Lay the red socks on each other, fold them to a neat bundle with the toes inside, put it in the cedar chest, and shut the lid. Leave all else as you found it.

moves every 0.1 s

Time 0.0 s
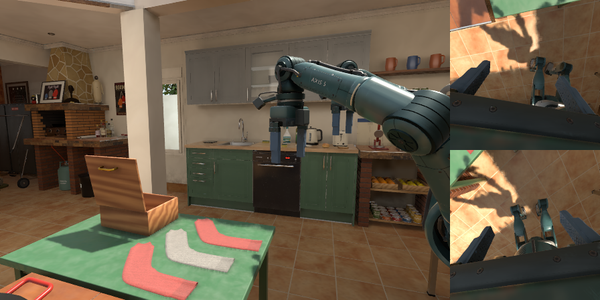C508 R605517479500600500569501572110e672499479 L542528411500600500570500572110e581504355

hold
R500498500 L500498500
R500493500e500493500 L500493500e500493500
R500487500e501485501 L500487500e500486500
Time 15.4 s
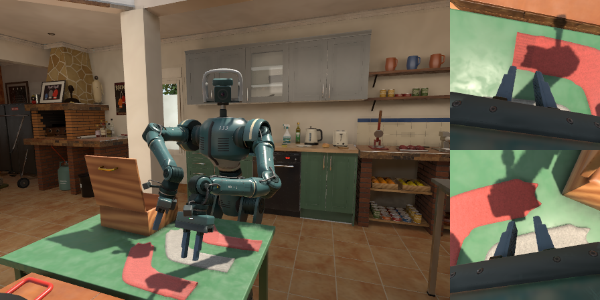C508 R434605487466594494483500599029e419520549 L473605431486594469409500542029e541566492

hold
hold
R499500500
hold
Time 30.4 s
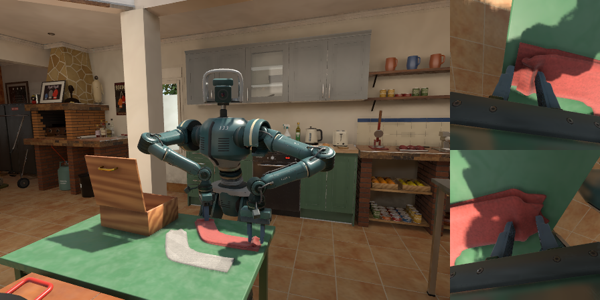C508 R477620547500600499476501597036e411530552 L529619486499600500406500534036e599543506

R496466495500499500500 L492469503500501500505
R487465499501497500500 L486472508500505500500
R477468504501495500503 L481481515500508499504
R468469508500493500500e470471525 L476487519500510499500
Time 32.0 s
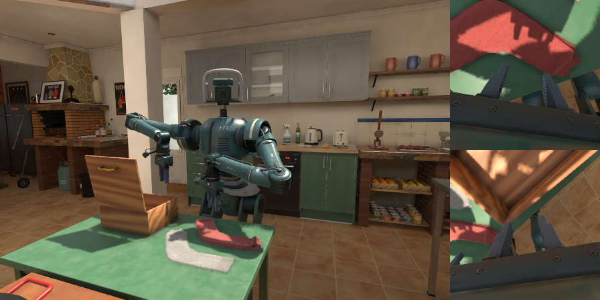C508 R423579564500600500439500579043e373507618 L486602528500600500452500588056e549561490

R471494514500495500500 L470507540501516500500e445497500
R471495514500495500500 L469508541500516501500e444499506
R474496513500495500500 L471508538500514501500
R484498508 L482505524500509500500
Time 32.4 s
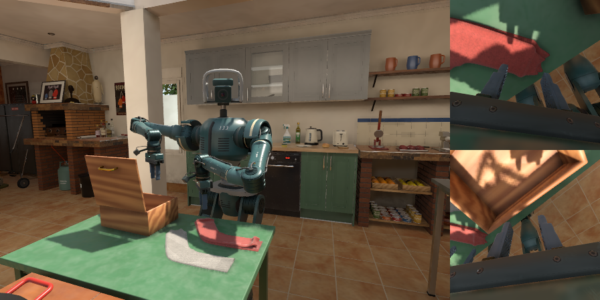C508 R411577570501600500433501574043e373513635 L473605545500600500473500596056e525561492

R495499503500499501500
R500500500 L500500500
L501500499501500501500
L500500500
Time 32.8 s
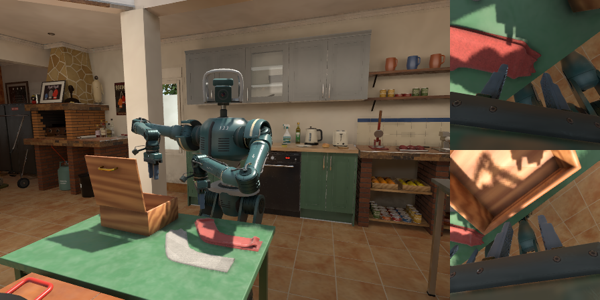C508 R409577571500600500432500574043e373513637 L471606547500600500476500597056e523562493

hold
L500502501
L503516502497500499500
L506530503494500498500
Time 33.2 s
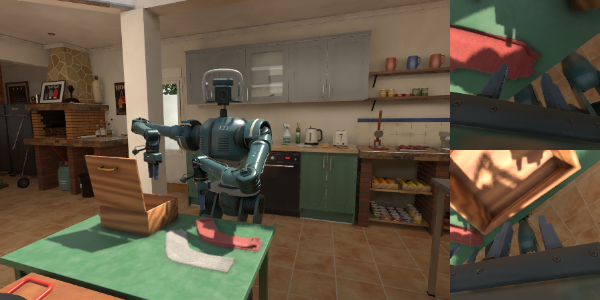C508 R409577571500600500432500574043e373513637 L472609547500600498476502597056e523563494

L506533503495500499500
L504529502496500500500
L502523500
L501517500499500499492
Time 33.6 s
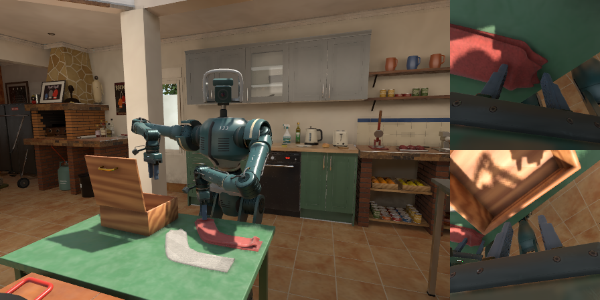C508 R409577571500600500432500574043e373513637 L474621548501600492476508597056e523568497

L501510498499500499500
L501504497498500500486
L501501495496500499500
L501501493495500499490
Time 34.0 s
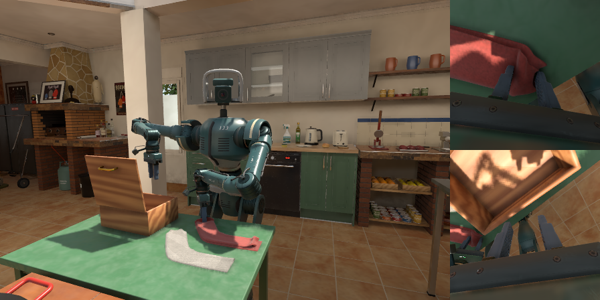C508 R409577571500600500432500574043e373513637 L474624547502599489477511597037e523568498

L502500492494500498490
L502500493493500498490
L502500494492500498500e487493501
L501500494491500498490e484490500
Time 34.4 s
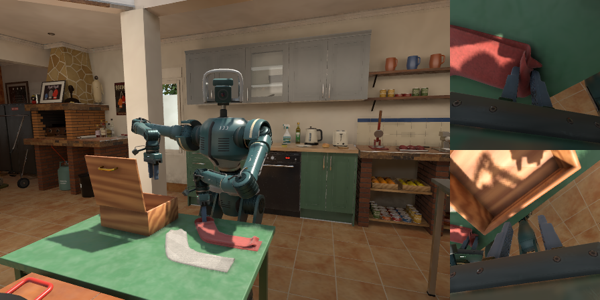C508 R409577571500600500432500574043e373513637 L475624545505598480477521595020e519567498

L501501493491500498490e482487500
L502501494492500498500e482487501
L502501495494499498500e489491500
L501501496
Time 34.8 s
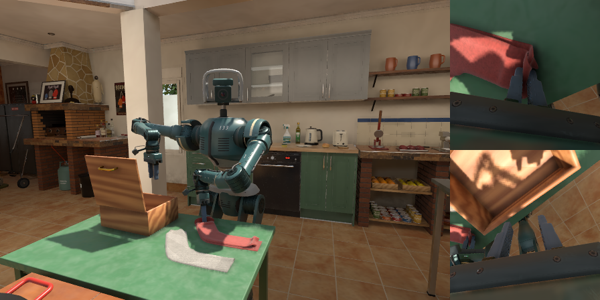C508 R409577571500600500432500574043e373513637 L475623543507595469477532592009e513562498

L501502497500500500495
L500502498500500500495
L500501499
hold
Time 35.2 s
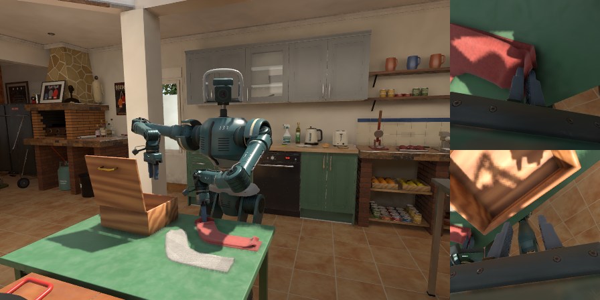C508 R409577571500600500432500574043e373513637 L475623542508595468477532592006e513562498

L501495497503499501500
L503485492509497503500
L505478489514496504500
L506478488515495504500
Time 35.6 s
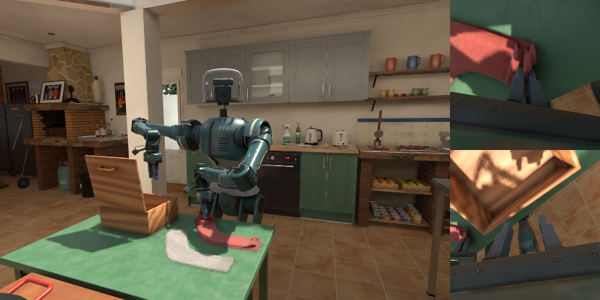C508 R409577571500600500432500574043e373513637 L476619540506597477474524594006e521559493

L506480487515494504500
L506481486515494505500
L505486488511495504500
L503494495505497502500
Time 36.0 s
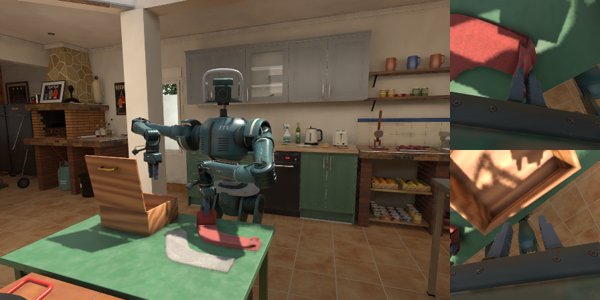C508 R409577571500600500432500574043e373513637 L479610534500600500465500594006e538554487

L500499499
hold
hold
hold
hold
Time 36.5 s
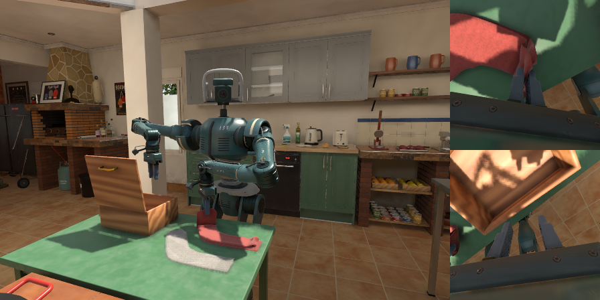C508 R409577571500600500432500574043e373513637 L479610534499600501464499593006e538554487

L505495491506497503500
L509489481512495505500
L511488477514494506500
L510491478514494506500
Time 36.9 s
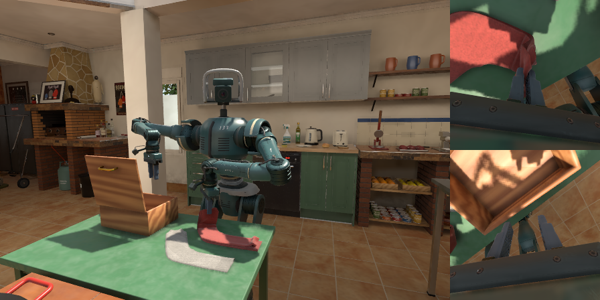C508 R410577571500600500432500574043e373513637 L482606527493599515459484590006e553551486

L510497478514494506500
L510502479513493507500
L510505480513493508500
L509507480513494508500
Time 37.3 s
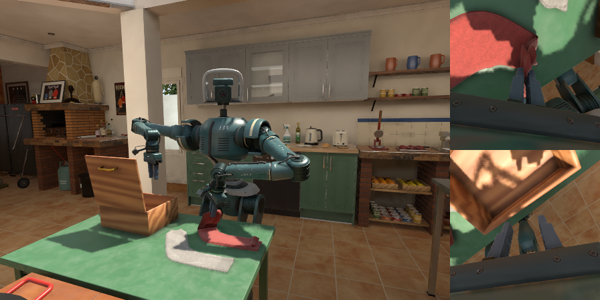C508 R409577571500600500432500574043e373513637 L486606518481592533454462580005e571549490

L508509480512494507500
L508511480511494507500
L509513482509494506500
L509514483508495506500
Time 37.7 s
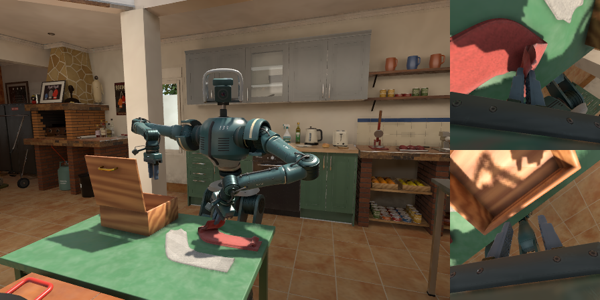C508 R409577571500600500432500574043e373513637 L490611510468583545453445568005e580550494

L508516484507496505500
L506516485506497505500
L504510491504498503500
hold
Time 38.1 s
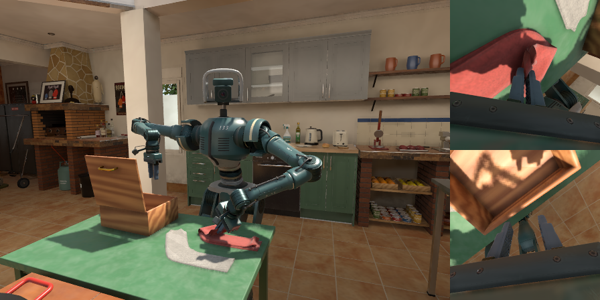C508 R409577571500600500432500574043e373513637 L492617504461576551454435561005e583552496

hold
hold
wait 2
L500500500500500500515
hold
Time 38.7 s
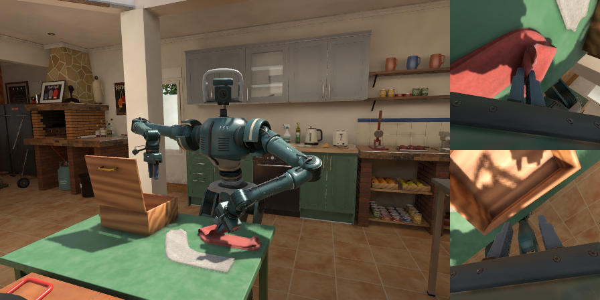C508 R409577571500600500432500574043e373513637 L492617504461577551454436561007e583552496

hold
hold
L501499499500500500510
L502496498
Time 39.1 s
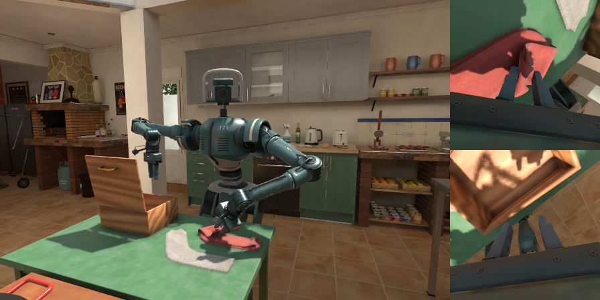C508 R409577571500600500432500574043e373513637 L493617504461577551454436561029e583552496

L505490493498500498507
L510484487494500495500
L511482486490501492500
L507485491487501490500e499485494
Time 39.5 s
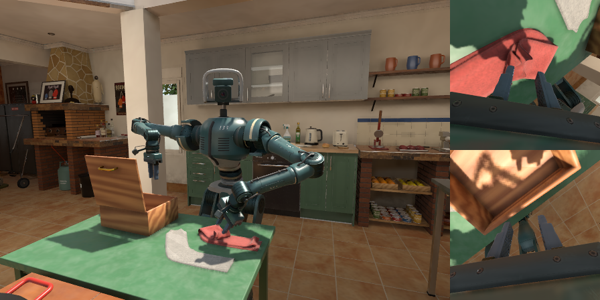C508 R409577571500600500432500574043e373513637 L496611499466583545450444566036e584547496

L501488498486502490504
L494491507487504490500
L489493513488505490500
L486495517487505491500
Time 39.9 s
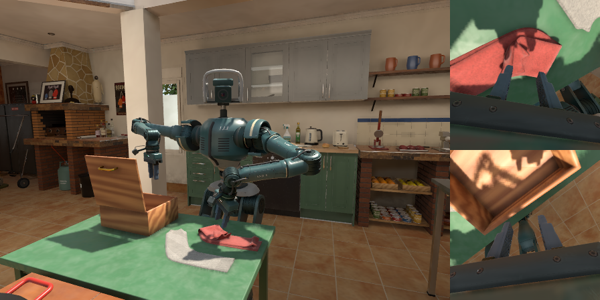C508 R409577571500600500432500574043e373513637 L494607501481594528447466578040e579545492

L484495520487506492500
L481494522487507492500
L478495526487507492504
L475496530487508493500
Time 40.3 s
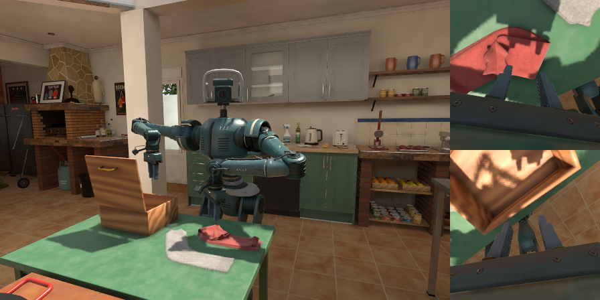C508 R409577571500600500432500574043e373513637 L486604511495599509452489587044e562547486

L480497525490506495500
L490499513495503497500
hold
hold
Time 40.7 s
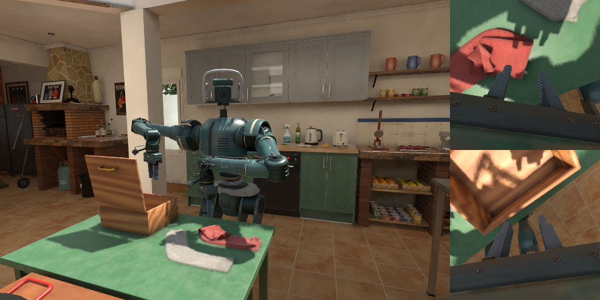C508 R409577571500600500432500574043e373513637 L481604518500600499457501590044e548549485

hold
hold
hold
L502517497495500498500
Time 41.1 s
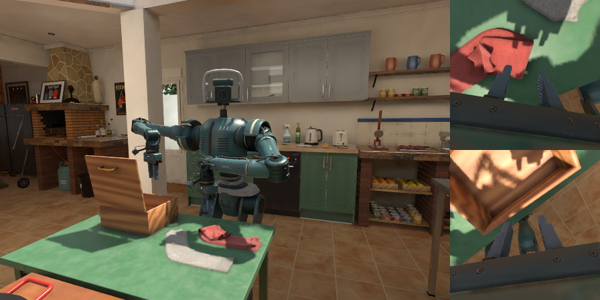C508 R409577571500600500432500574043e373513637 L481604517500600499457501590044e549549485

L503533495490500496500
L502535496491500496500e487511504
L501529497494500497500
R500500500 L501523498
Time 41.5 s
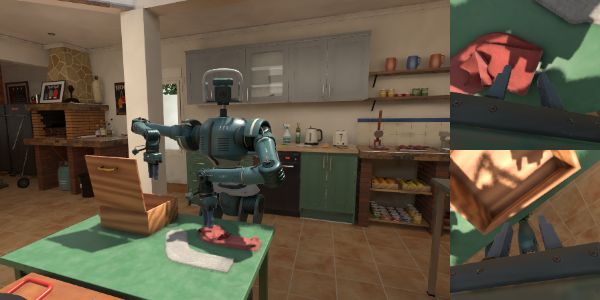C508 R409577571500600500432500574043e373513637 L482618516506599487457514589044e544553486

L501519500500500500496
L500513499500500500500
L501509499499500499486
L502504497498500499500
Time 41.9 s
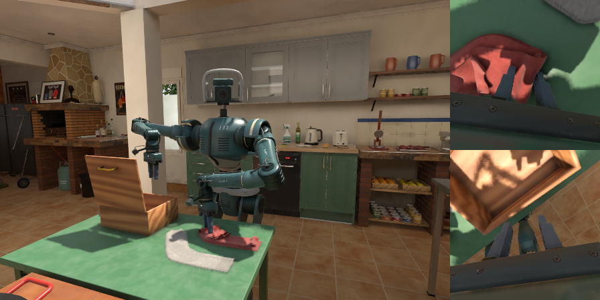C508 R409577571500600500432500574043e373513637 L482623515507599486457515589029e544556487

L503501496497500499490
L503501494497500498490
L503501495496500498490
L503501494495500497500
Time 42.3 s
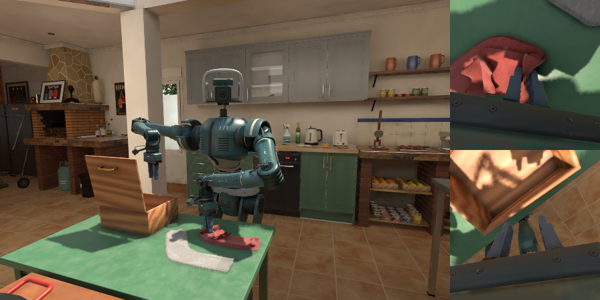C508 R409577571500600500432500574043e373513637 L483623513509598480458522588013e543556487

L503501495495500497500
L502501496
hold
hold
L501501499500500500494
